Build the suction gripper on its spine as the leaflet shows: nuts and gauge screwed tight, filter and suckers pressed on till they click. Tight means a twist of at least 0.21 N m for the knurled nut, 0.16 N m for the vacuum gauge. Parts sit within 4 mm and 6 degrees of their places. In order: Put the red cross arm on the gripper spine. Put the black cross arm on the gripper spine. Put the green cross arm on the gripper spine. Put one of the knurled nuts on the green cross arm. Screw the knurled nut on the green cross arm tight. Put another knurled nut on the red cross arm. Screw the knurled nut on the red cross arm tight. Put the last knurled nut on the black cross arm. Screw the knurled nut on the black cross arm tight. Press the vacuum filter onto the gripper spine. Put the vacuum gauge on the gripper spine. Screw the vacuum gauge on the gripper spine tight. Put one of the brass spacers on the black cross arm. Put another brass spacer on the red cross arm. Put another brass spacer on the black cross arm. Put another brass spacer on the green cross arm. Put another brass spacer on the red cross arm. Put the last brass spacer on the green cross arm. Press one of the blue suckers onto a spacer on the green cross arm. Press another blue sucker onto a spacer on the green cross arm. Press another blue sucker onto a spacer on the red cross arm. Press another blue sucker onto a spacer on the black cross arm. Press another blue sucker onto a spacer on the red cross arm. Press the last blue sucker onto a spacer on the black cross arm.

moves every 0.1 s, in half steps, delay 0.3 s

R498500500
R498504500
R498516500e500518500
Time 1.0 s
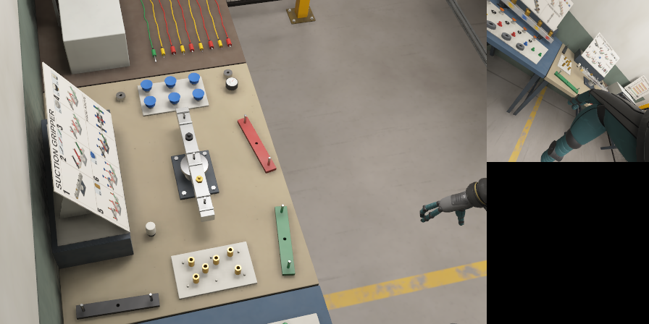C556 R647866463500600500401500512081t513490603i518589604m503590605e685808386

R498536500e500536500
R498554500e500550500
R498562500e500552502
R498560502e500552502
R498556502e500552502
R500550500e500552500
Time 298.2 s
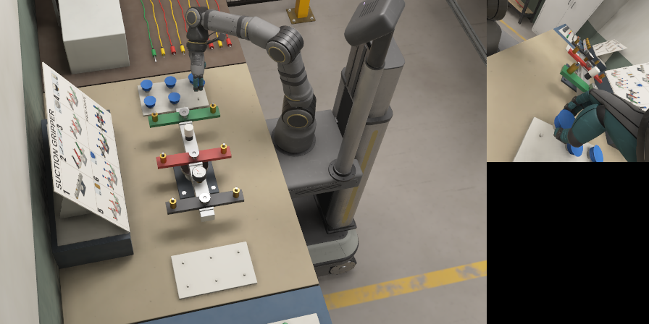C556 R482893600500600500495500400020t513522604i520555605m506555604e544833584

R536438399500470498500
R524450400500472498500
R512462412500476498500
R507478436498484498500
R501494460
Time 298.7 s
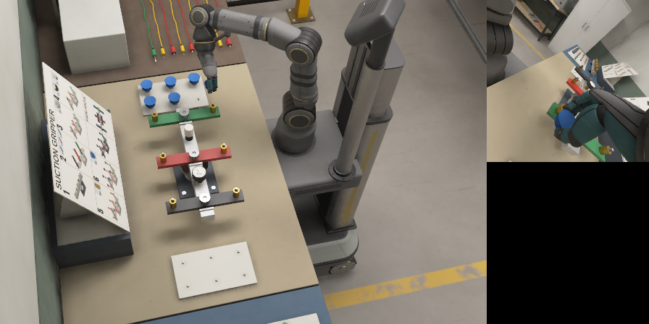C556 R492876580500600500519500402020t512523604i520554605m506555604e559830581

R500506482
R498510494
R498510500
R498508500
hold
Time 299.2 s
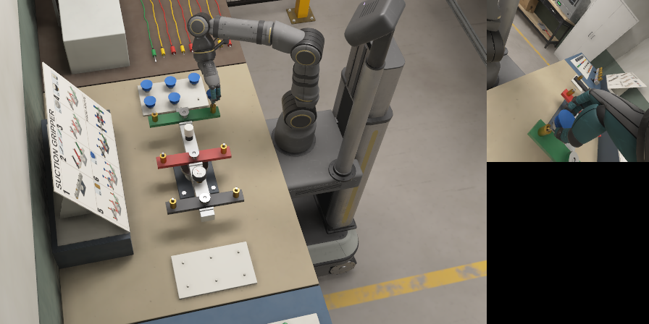C556 R493874571500600500526500403020t512523604i520554605m506555604e560830581

hold
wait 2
R500502502498500498500
R500506502496500496500
R500510504
R500512502496500496500
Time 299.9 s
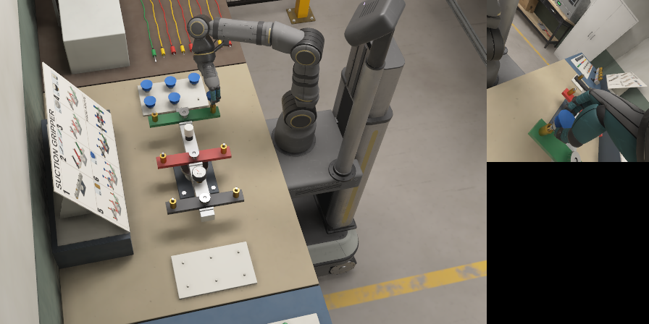C556 R493875570501600500526499403020t512523604i520554605m506555604e560830581

R500512502
R500514500
R500514500
R500512500
R498512500
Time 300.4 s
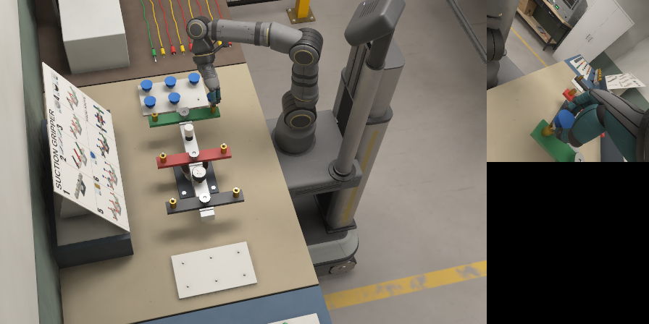C556 R494877571503600497526496404020t512523604i520554605m506555604e559830581

R498514500
hold
hold
hold
R498508502t502522493i499488496m499490496
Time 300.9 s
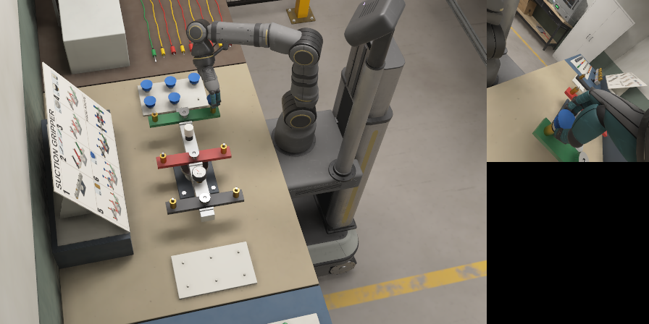C556 R494880571503600497526496404021t512521604i520555605m505555604e558830581

R498512502t502523492m499489496
R498518502i498488496
R498522500
R498522500
hold
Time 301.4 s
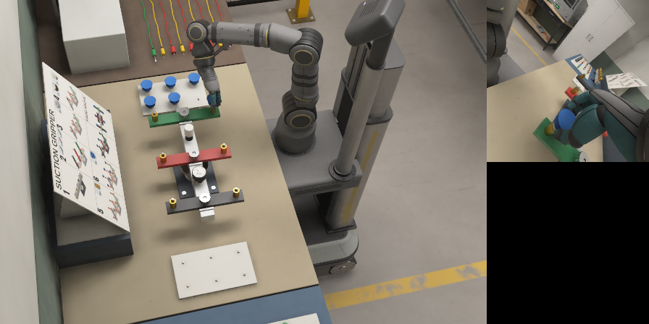C556 R494880571503600497526496404023t512520604i521555605m504556605e558830581

R498514502
R498506502
R498498502
R498494502
R498494502
hold
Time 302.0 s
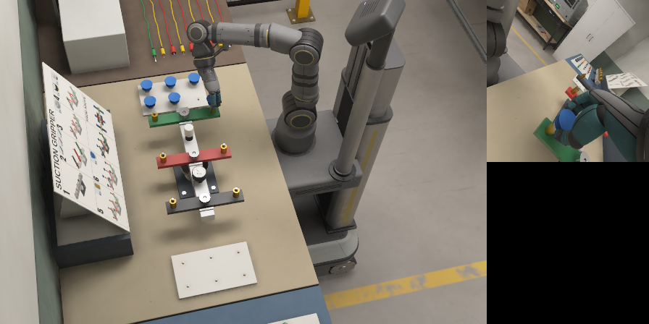C556 R494880571503600497526496404023t511520604i520555605m504557605e559830581

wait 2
Rt502512497i499493498m500493498
R500500500t500499500i500499500m500499500
Ri500501500m500501500
Rt500499500i500502500m500502500
R498500502t500499500i500502500m500502500
Rt500498500i500503500m500503500
Rt501492500i500509500m500508500
Ri500510500m501508500
Rm501506500
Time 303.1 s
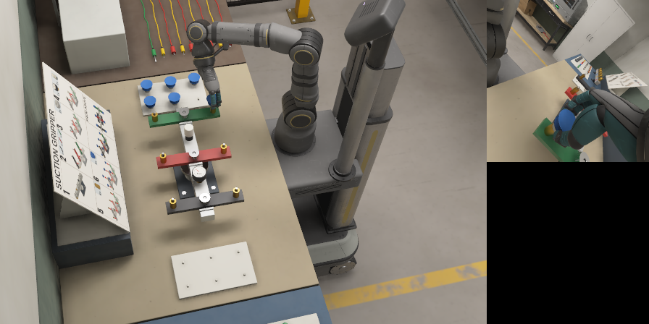C556 R494880571503600497526496404028t511518604i521558605m504559605e559830581

hold
Rt500499501
hold
hold
Ri499500500
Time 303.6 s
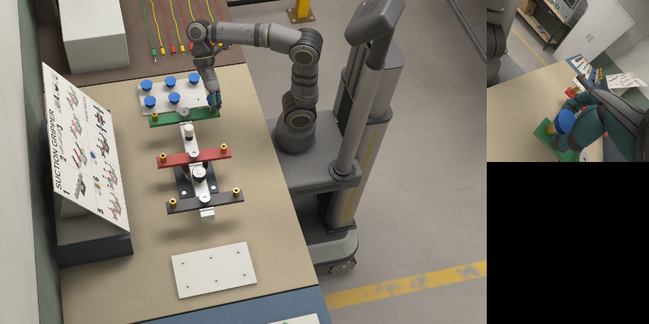C556 R494880571503600497526496404046t512510604i521569605m505568606e558830581

R500498500
R500484500500502500500
R498468500500506500500
R494450506500512500500
R488442516502516500500t500498500i500502500m500502500
R469446541502522500500
R447458567502528502500m500502500
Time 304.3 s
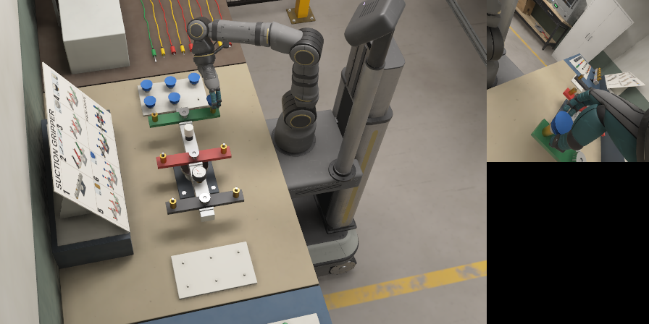C556 R494877571503600497524496403046t512510605i520569605m505568606e559830581

R430478589500532502500
R422494599502534502500
R420516601502536500500
R420536597502536500500
R422556591502536502500
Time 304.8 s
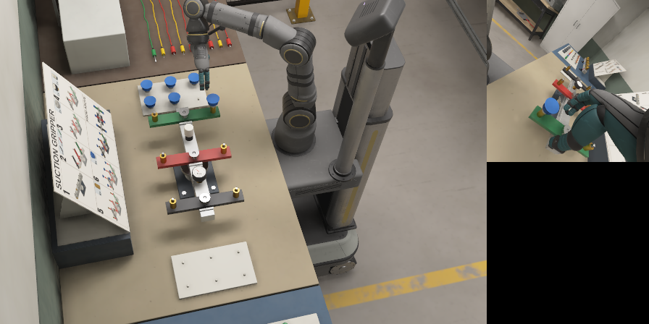C556 R483867585501600497503497400050t512508605i520570605m505570605e549831582

R425570585502536502500
R429582579502536502500
R433590575502536502500
R441596565504536502500
R451598553504534502500
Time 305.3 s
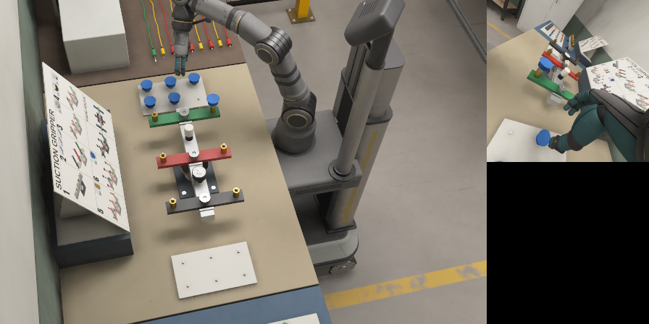C556 R468877602501600498479498402050t512508605i520570605m505570605e536836586

R469592535504528500500
R484578516502520502500
R496556504
R500534500
R500518498
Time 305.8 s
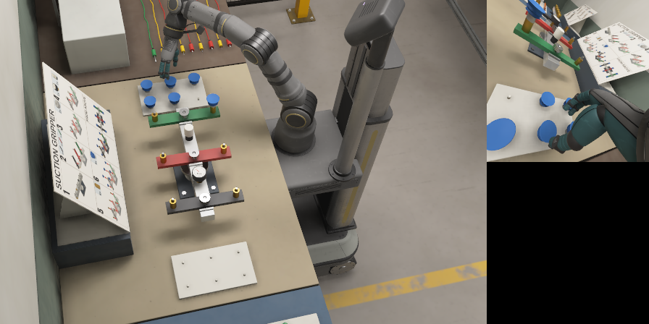C556 R457897614501600500457500410050t512508605i520570605m505570605e526841591

R498510500
hold
hold
hold
R500514498
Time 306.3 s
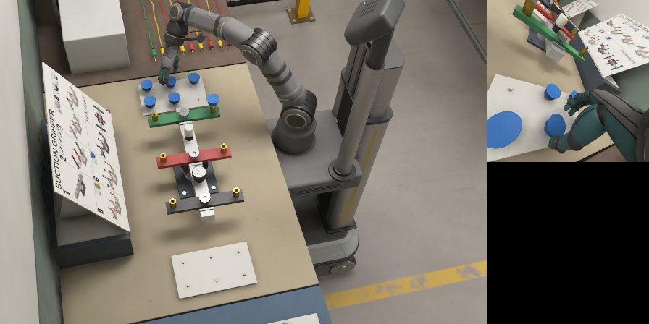C556 R457903615500600500454500411050t512508605i520570605m505570605e526842591

R500530498t500502500i500497500m500497500
R498540498t500504500i500495500m500495500
R498538500m500495500
R500524500t500504500i500495500m500495500
Rt500504500i500495500m500495500
Rt500504500i500495500m500495500
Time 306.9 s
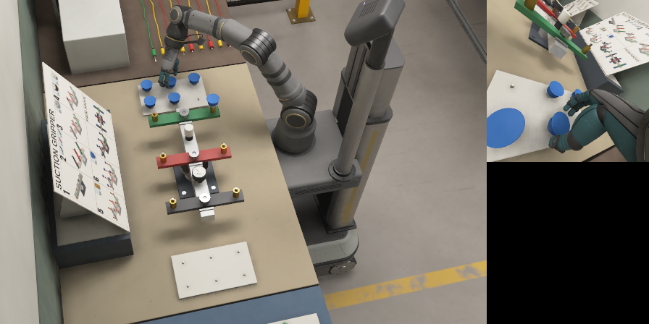C556 R457907614500600500454500411046t512510605i520568605m505568606e525842591

Rt500504500i500495500m500495500
Rt500505500i500495500m500494500
Rt500505500i500495500m500494500
Rt500506500i500495500m500494500
Rt500502499i500499499m500499499
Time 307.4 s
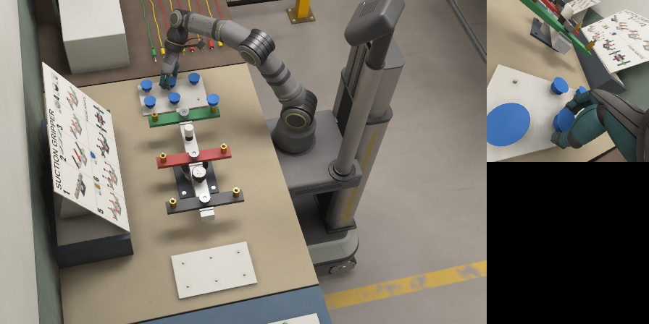C556 R457910614499600500454500411033t512515605i520561605m505560606e524843591

Rt501510498i500496499m500496498
R500498502t501517495i499492497m500492496
R500482500500502498500t502521494i499490497m500490496
R498462498500504498500m500490496
R498436484500508500500i499489497m500489496e518484482
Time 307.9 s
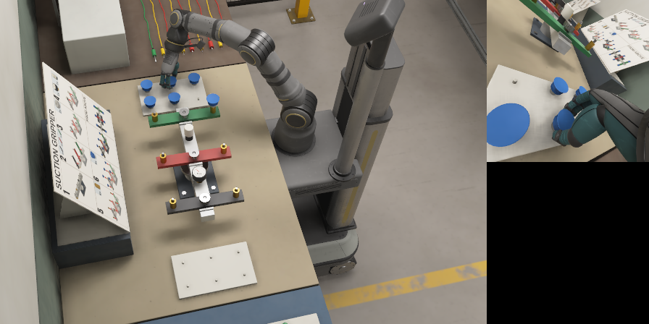C556 R457910614500600500454500411026t513519605i520557605m505557606e524843591

R495418464500512500500
R495414434500514500500m499490496
R492422408500516500500
R490430390500516500500
R490436382500516500500
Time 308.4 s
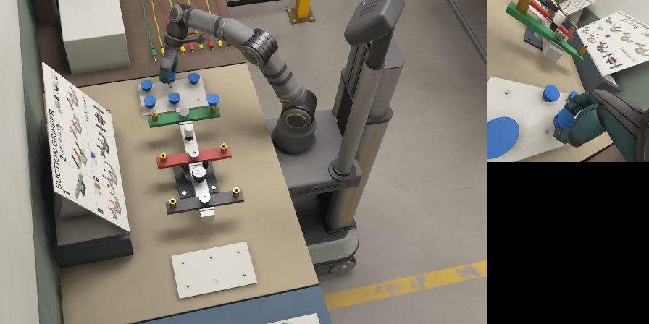C556 R457901612500600500450500413021t513522604i520555605m506555605e527841589

R486440382498516500500
R484440380498516502500
R480442382498516502500
R480442382500516500500
R480448392500514500500
